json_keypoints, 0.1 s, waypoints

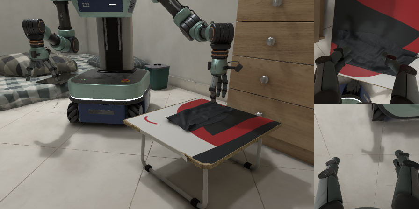R 328 -238 297, 0 0 -100, 0 100 0, 126, tips 0 -75 146, 12 74 147, -12 74 147. L 469 558 284, -1 3 -100, 90 -43 -2, 72, tips 0 45 146, 12 -44 147, -12 -44 147. Camera 1352 424 559, -94 -10 -34, -11 99 0
{"right": {"points": [327.9, -237.6, 417.5, 328.3, -310.7, 297.5, 328.3, -164.6, 297.4], "thumb": [0.0, -74.9, 145.6], "index": [11.5, 73.6, 146.7], "middle": [-11.5, 73.6, 146.7]}, "left": {"points": [470.3, 554.6, 404.0, 510.8, 538.8, 283.2, 428.1, 578.2, 285.0], "thumb": [0.0, 45.0, 145.6], "index": [11.5, -43.7, 146.6], "middle": [-11.5, -43.7, 146.6]}}

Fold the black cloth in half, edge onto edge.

{"right": {"points": [327.7, -237.8, 418.1, 328.1, -310.8, 298.1, 328.2, -164.7, 298.1]}, "left": {"points": [467.8, 575.1, 384.9, 508.2, 561.3, 263.5, 422.0, 594.8, 266.3], "thumb": [0.0, 44.8, 145.6], "index": [11.5, -43.8, 146.5], "middle": [-11.5, -43.8, 146.5]}}
